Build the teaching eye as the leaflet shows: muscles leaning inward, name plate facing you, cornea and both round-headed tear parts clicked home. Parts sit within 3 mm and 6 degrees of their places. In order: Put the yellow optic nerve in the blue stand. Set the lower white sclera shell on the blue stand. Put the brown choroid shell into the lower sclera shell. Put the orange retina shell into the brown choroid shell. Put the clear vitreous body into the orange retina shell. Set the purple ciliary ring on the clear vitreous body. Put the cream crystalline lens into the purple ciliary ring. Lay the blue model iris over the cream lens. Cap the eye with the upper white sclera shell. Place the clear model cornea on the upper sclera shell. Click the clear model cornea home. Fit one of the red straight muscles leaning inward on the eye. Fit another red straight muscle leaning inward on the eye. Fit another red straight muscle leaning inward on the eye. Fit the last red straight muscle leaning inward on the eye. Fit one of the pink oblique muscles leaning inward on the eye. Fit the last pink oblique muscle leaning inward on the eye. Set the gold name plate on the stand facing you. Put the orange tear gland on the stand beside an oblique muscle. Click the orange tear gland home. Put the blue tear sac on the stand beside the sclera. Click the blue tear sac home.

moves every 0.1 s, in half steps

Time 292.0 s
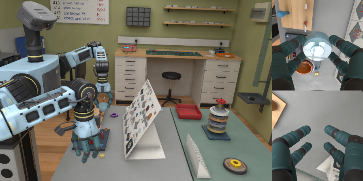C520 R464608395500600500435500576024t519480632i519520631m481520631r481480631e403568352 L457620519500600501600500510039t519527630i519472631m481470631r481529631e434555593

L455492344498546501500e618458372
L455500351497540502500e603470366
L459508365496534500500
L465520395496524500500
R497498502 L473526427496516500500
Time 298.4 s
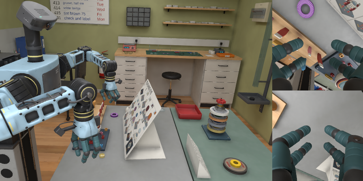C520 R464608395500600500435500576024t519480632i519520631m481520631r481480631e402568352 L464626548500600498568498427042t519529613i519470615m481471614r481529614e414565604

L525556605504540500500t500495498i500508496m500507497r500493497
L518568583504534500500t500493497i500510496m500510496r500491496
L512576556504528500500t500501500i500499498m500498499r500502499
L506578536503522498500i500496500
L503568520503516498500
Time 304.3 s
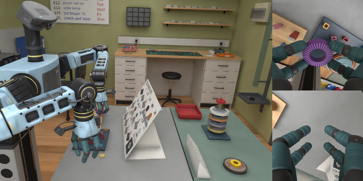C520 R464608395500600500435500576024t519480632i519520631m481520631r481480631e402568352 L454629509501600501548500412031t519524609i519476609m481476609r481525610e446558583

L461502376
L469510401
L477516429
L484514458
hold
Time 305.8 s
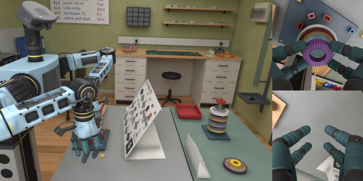C520 R464608395500600500435500576024t519480632i519520631m481520631r481480631e402568352 L449634489501600499548499412031t519524609i519476609m481476609r481525610e458560563

L498518501i500502499m500503499r500496499
Lt500499500i500501500m500501500r500499500
Lt500501500i500499500m500499500r500501500
Lt500502501i500498501m500498501r500502501
Lt500503502i500497502m500497502r500502503
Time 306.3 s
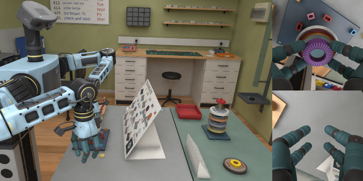C520 R464608395500600500435500576024t519480632i519520631m481520631r481480631e402568352 L449636489501600499548499412035t519525610i519474610m481475610r481526611e459561563

hold
hold
Lr500500499
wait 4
L498500504
hold
hold
hold
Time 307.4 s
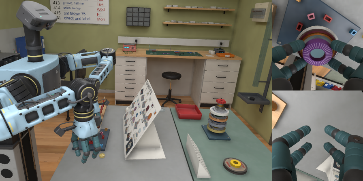C520 R464608395500600500435500576024t519480632i519520631m481520631r481480631e402568352 L449636490501600499548499412038t519527612i519473612m481473611r481527611e459561563

L498480501
L500462496500496500500t500498498i500502498m500502498r500498498
L512452467500488500500t500498499i500503499m500503499r500497499
L523454431500476500500t500498498i500502498m500502498r500498498
L540472390500460500500t500499499i500503499m500502499r500497499e527488392
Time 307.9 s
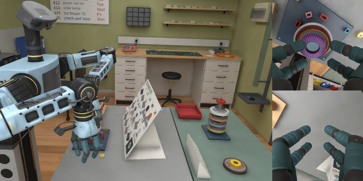C520 R464608395500600500435500576024t519480632i519520631m481520631r481480631e402568352 L450630486501600499553499415034t519525610i519475610m481475610r481525610e460558560

L549492363500446500500t500501500i500499500m500499500r500501500e526496364
L554520349500438500500t500500499i500500499m500500499r500501500e520516351
L552542352500434500500t500500499r500501500
L542566378499440498500t500499500
L531582410497450499500
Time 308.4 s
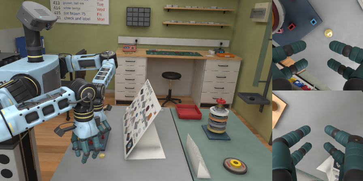C520 R464608395500600500435500576024t519480632i519520631m481520631r481480631e402568352 L460633459499600501580501441033t519525609i519475609m481475609r481525610e463561533

L519580443496464498500
L510570470496476498500m500500501
L504546488
hold
hold
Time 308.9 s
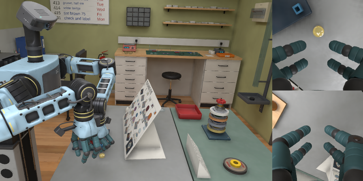C520 R464608395500600500435500576024t519480632i519520631m481520631r481480631e403568352 L463645452500600500589500455033t519524610i519475609m481475610r481525610e463568525

hold
hold
hold
L499520503
L499542503
L499564503
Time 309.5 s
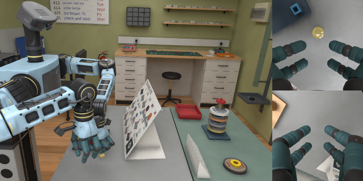C520 R464608395500600500435500576024t519480632i519520631m481520631r481480631e402568352 L463648452500600500589500455033t519524610i519475609m481475610r481525610e463570525

L499572503
L499564503
L498550501
hold
L497514502
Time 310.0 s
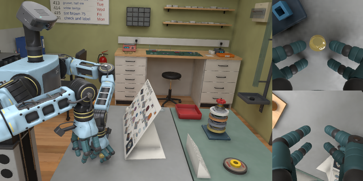C520 R464608395500600500435500576024t519480632i519520631m481520631r481480631e402568352 L463659452500600500589500455033t519524610i519475609m481475610r481525610e462576523

hold
Lt500495500i500505501m500505500r500495500
Li500505500
Lt500495500i500505500m500505500
Lt500495500i500505500m500505500r500495500
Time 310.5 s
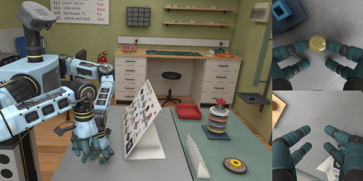C520 R464608395500600500435500576024t519480632i519520631m481520631r481480631e403568352 L463660452500600500589500455024t519520609i519480609m481480609r481521609e462576523

Lt500495500i500505500m500505500r500495500
Lt500501500i500499500m500505500r500495500
Li500499500m500505500r500495500
Lt500501500m500505500r500495500
Lm500505500r500495500
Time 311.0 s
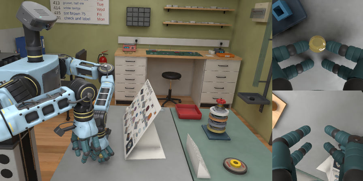C520 R464608395500600500435500576024t519480632i519520631m481520631r481480631e403568352 L463660452500600500589500455022t519519609i519480609m481487609r481514609e462576523

Lm500505500r500495500
Lm500505500r500495500
Lm500505500r500495500
Lm500505500r500495500
Lt500499500i500501500m500500499r500500499
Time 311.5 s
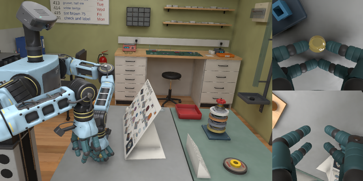C520 R464608395500600500435500576024t519480632i519520631m481520631r481480631e403568352 L463660452500600500589500455022t519518609i519480609m481493609r481507609e462576523

Lt500498499i500504499m500502498r500498498
Lt500497498i500504498m500502497r500498497
Lt500497499i500504498m500503498r500497498
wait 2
L499492503
L499484503
L499474503
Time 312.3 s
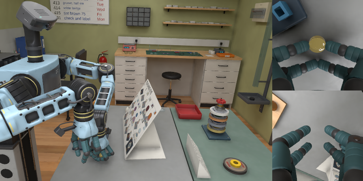C520 R464608395500600500435500576024t519480632i519520631m481520631r481480631e403568352 L463659452500600500589500455021t519518609i519481608m481494608r481507608e462576523

L497466502
L496448505
L493430511
L484412531
L474404554
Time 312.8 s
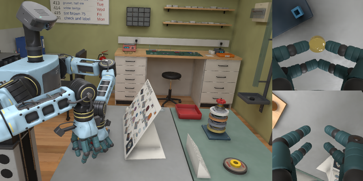C520 R464608395500600500435500576024t519480632i519520631m481520631r481480631e402568352 L462647454500600499589499455021t519518609i519481608m481494608r481507608e463570526

L460406579
L451412599
L445422612
L441430617
L443440613
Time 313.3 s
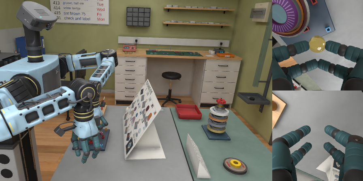C520 R464608395500600500435500576024t519480632i519520631m481520631r481480631e402568352 L453631472501600499589499455020t519518609i519481608m481494608r481507608e463559545

L447454604503500501500e476464595
L458480580
L470504554
L483514529
hold
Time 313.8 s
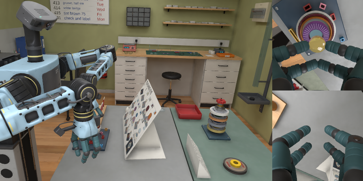C520 R464608395500600500435500576024t519480632i519520631m481520631r481480631e402568352 L447629485501600500589499455020t519518609i519481608m481494608r481507608e460555558

hold
L498502504
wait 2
L498504504
L498510504
L498518504
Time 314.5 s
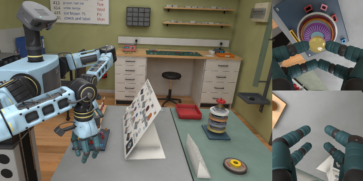C520 R464608395500600500435500576024t519480632i519520631m481520631r481480631e402568352 L447630485501600500589500455020t519518609i519481608m481494608r481507608e460556558

L497522502
L497522502
L498518501t500498499i500503499m500502499r500498499
L498512501t500499500i500501500m500501500r500499500
Lt500501500i500499500m500499500r500501500
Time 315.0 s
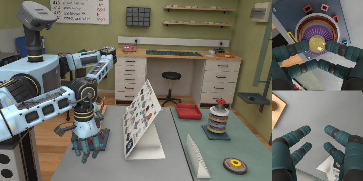C520 R464608395500600500435500576024t519480632i519520631m481520631r481480631e402568352 L447634485501600500589500455021t519518609i519481609m481494608r481507608e460558558

Lt500503500i500497500m500497500r500503500
Lt500506500i500495500m500495500r500505500
Lt500507500i500494501m500486500r500513500
Lt500506501i500494502
Lt500505501i500495502m500490500r500509500
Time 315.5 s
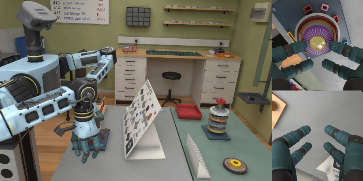C520 R464608395500600500435500576024t519480632i519520631m481520631r481480631e402568352 L447634485501600500589500455032t519524609i519476608m481483609r481517609e460558557

Li500495503
hold
Lt500501500i500499501
Lt500498499i500503499m500503499r500498499
Lt500496498i500506497m500505498r500496498
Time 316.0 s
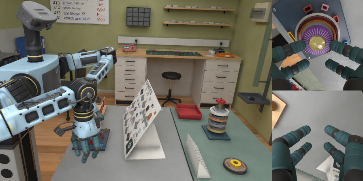C520 R464608395500600500435500576024t519480632i519520631m481520631r481480631e402568352 L447634485501600500589500455033t519525609i519475609m481479608r481521608e460558557

Li500505498r500495498
Li500504499
Lt500500502i500499502m500496502r500504502
Lt500500502
hold
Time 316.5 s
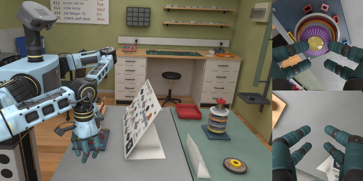C520 R464608395500600500435500576024t519480632i519520631m481520631r481480631e402568352 L447634485501600500589500455026t519522609i519480608m481481608r481519608e460558557

Li500498501
L499496503
L499490503i500498501
L497484502
L497480502
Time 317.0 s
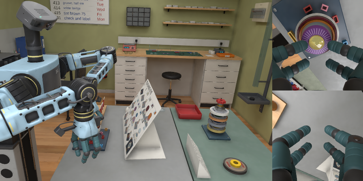C520 R464608395500600500435500576024t519480632i519520631m481520631r481480631e402568352 L447633485500600500589500455028t519522610i519478609m481478609r481522609e460557558

L498480501
Li500501500
hold
hold
hold
L503486512t500503500i500496500m500496500r500503500
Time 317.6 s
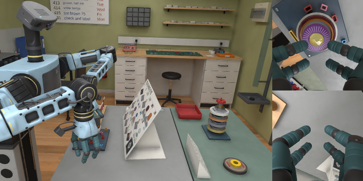C520 R464608395500600500435500576024t519480632i519520631m481520631r481480631e402568352 L447631485501600500589500455027t519522610i519478609m481478609r481522609e460556558

L510472527
L525462555t500503500
L538460584
L555464614
L566470636
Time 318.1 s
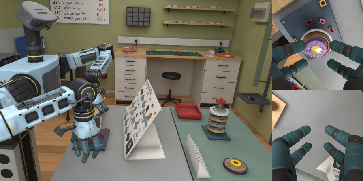C520 R464608395500600500435500576024t519480632i519520631m481520631r481480631e402568352 L451625493501600500589499455034t519525610i519475609m481475609r481525609e454555571

L572476650e399510633
L574480657e392514619
L575482658
L576482660
L576482660503498501500
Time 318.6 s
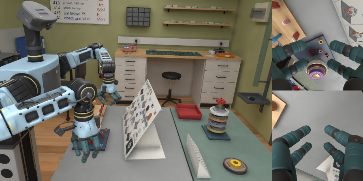C520 R464608395500600500435500576024t519480632i519520631m481520631r481480631e402568352 L465621522500600499589499455034t519525610i519475609m481475609r481525609e434558594

L577484662
L577484662
L577484662
L579484661
L578490659
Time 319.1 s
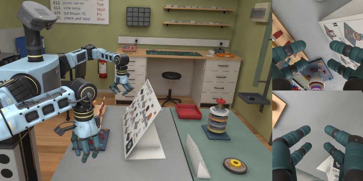C520 R464608395500600500435500576024t519480632i519520631m481520631r481480631e402568352 L480617552500600499590500456034t519525610i519475609m481475609r481525609e421562602

L575508656e492500503
L571534649
L560574627
L548608600503498498500
L530626566
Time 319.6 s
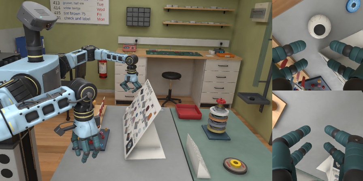C520 R464608395500600500435500576024t519480632i519520631m481520631r481480631e402568352 L494623579499600499590500456034t519525610i519475609m481475609r481525609e421564601

L516626537
L506606517
L500580507
L498548501
hold
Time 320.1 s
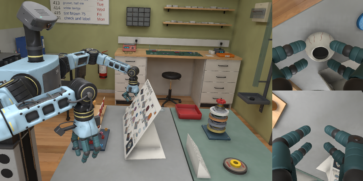C520 R464608395500600500435500576024t519480632i519520631m481520631r481480631e402568352 L497644586499600500590500457034t519525610i519475609m481475609r481525609e425568600

L498510501
hold
hold
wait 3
L498498497
hold
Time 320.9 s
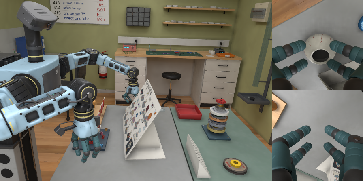C520 R464608395500600500435500576024t519480632i519520631m481520631r481480631e402568352 L497646586500600500590500457034t519525610i519475609m481475609r481525609e425569600

hold
hold
hold
B502504495
B509514482
